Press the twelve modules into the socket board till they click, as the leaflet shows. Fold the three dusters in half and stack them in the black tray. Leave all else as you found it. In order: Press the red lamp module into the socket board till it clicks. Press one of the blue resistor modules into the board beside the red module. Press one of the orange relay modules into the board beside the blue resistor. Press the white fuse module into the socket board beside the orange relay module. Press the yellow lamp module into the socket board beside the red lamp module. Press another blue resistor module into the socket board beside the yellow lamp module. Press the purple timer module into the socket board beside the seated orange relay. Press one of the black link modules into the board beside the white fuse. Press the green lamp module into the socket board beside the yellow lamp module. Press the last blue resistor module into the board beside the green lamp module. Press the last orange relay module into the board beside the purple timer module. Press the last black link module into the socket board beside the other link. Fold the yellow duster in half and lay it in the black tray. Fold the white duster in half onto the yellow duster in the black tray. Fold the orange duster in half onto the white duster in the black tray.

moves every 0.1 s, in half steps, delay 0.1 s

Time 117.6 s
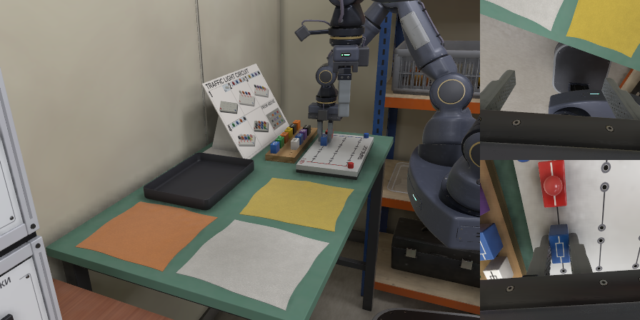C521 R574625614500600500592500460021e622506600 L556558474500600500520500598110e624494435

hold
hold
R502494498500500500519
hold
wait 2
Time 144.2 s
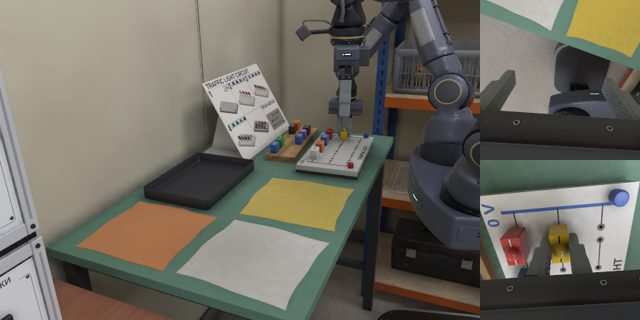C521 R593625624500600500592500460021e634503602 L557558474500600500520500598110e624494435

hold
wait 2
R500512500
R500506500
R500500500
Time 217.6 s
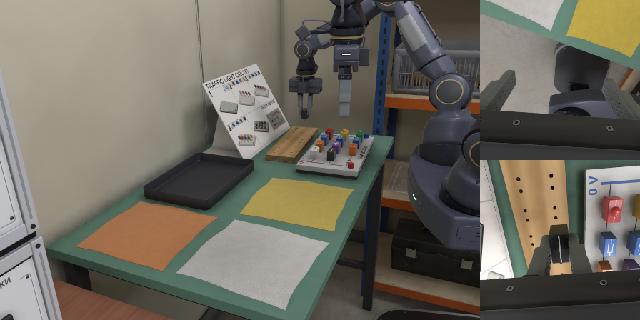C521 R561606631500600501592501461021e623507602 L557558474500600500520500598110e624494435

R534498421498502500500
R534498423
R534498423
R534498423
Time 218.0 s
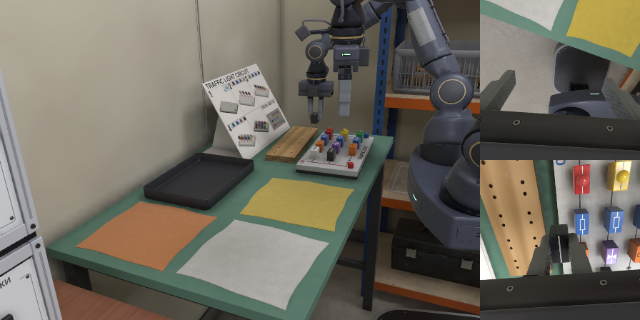C521 R567606616500600500592500460021e628503598 L557558474500600500520500598110e624494435

R534498423
R534498421
R534498423
R534500423
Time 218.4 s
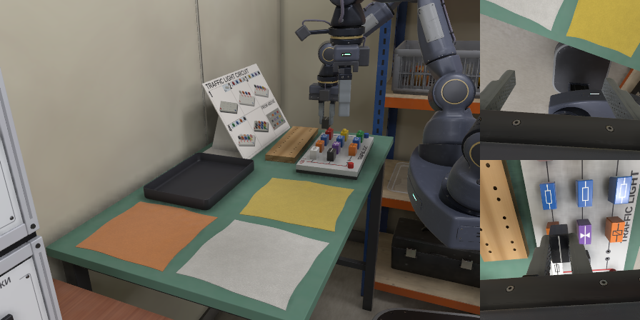C521 R574606598500600500592500460021e635498592 L557558474500600500520500598110e624494435

R534500423500502500500
R534498425
R534498423
R532506427
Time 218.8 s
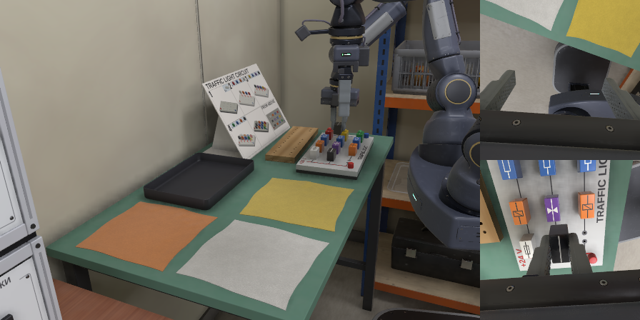C521 R580606584500600501591501459021e639496590 L557558474500600500520500598110e624494435

R529516433
R521532454
R513548473
R507550491
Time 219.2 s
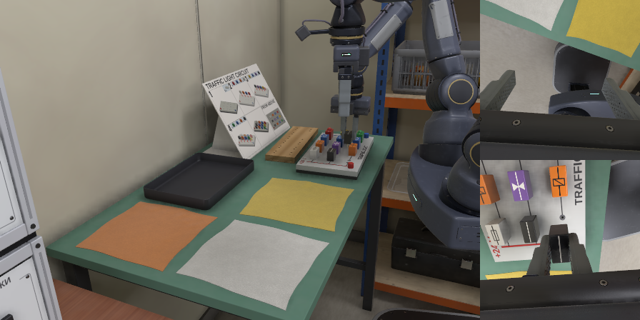C521 R585612572500600501591500459021e636496587 L557558474500600500520500598110e624494435

R504542498
R502532500
R502524500
R502512500500500500500
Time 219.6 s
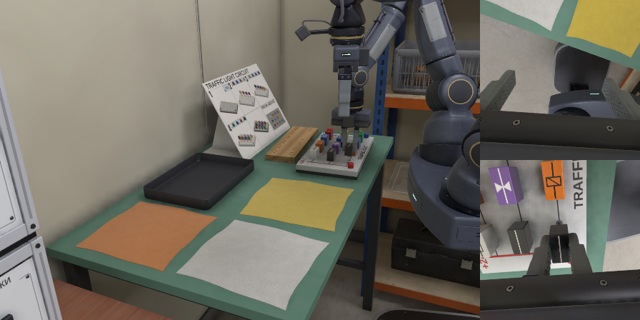C521 R585620572500600500591500460021e629498587 L557558474500600500520500598110e624494435

hold
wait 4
R500500500
hold
hold
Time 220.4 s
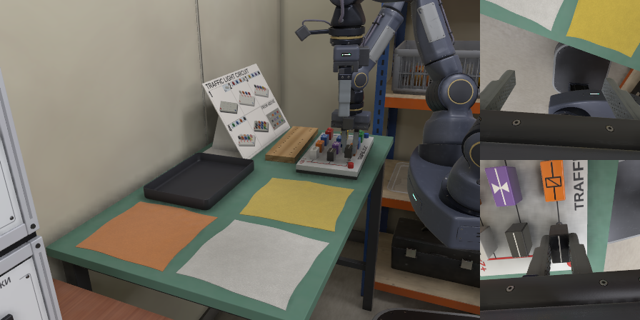C521 R585620572500600500591500459021e628498587 L557558474500600500520500598110e624494435

hold
R502500502
R502502502
R502506500
R502508500
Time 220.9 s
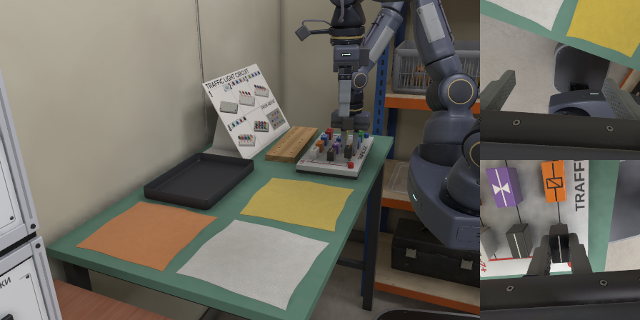C521 R585621572500600500591500459021e627498587 L557558474500600500520500598110e624494435

R502510500
R502510500
hold
hold
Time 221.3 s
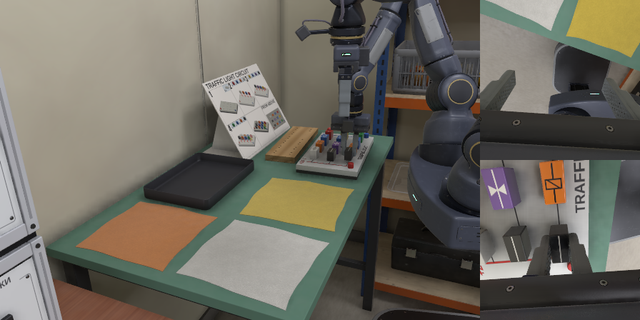C521 R585623572500600500591500459021e626499587 L557558474500600500520500598110e624494435

hold
R502506500
R502510500
R500512500
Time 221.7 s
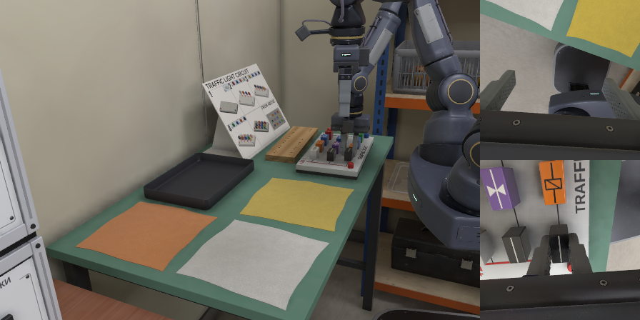C521 R585623572500600500591500459021e625499587 L557558474500600500520500598110e624494435

R500514500
R500518500
R502520500e481510504
R502516502
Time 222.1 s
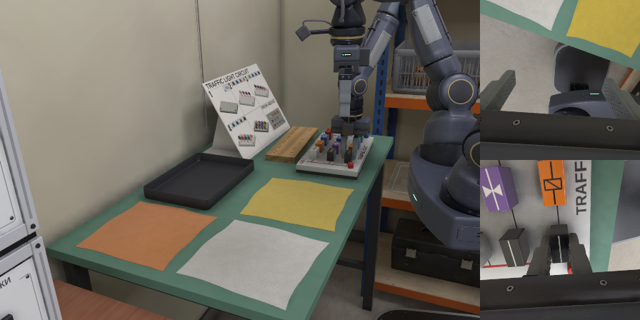C521 R585625572500600500591500460021e623500587 L557558474500600500520500598110e624494435

R502520502
hold
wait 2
R502514502
R502508502
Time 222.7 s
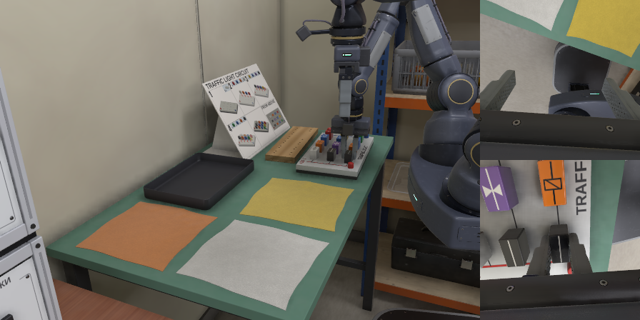C521 R585625572500600500591500460021e623500587 L557558474500600500520500598110e624494435

R502502502
R502496500
hold
hold
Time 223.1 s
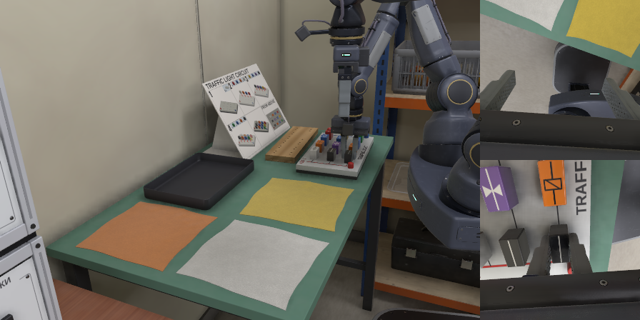C521 R585625572500600500591500460021e624500587 L557558474500600500520500598110e624494435

hold
R502496500500500500519
hold
hold
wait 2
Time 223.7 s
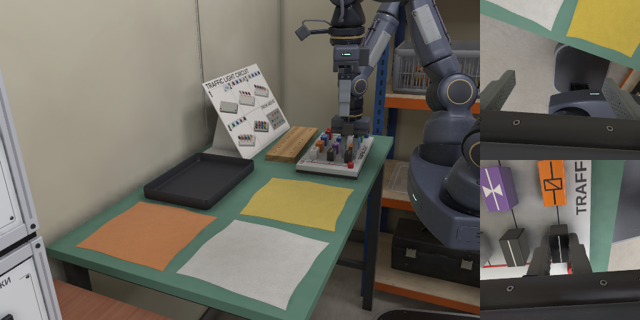C521 R585625572500600500591500460025e624500587 L557558474500600500520500598110e624494435

hold
hold
hold
R502478500
R502456500
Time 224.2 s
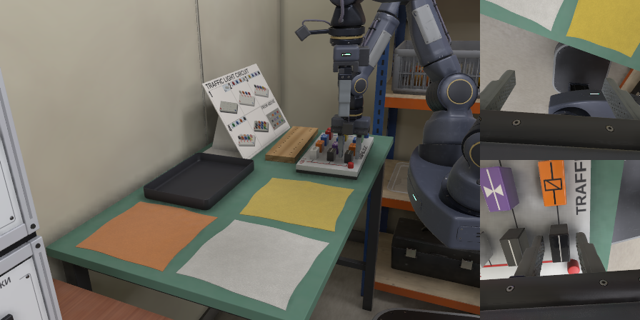C521 R585623572500600500591500460040e626499588 L557558474500600500520500598110e624494435

R500436500
R500426500500500500506
R500418500
R502422498500500500510
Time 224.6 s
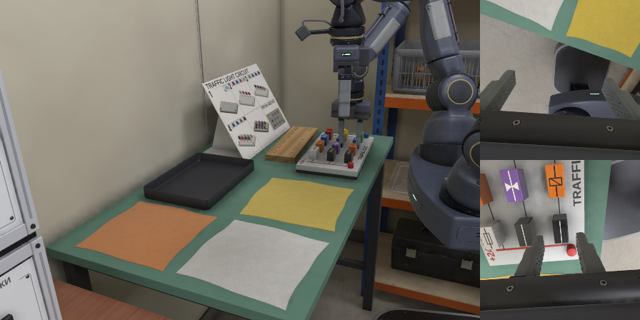C521 R585609572500600500591500459040e639495588 L557558474500600500520500598110e624494435

R502430500
R502446500
R502470498
hold
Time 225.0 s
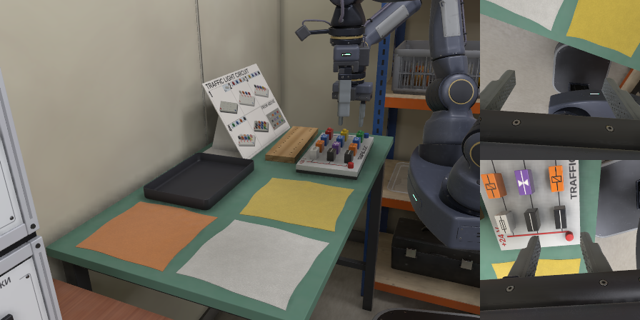C521 R585597572500600500591500459050e647494588 L557558474500600500520500598110e624494435

R502498500
hold
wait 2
B501503498
B505512491
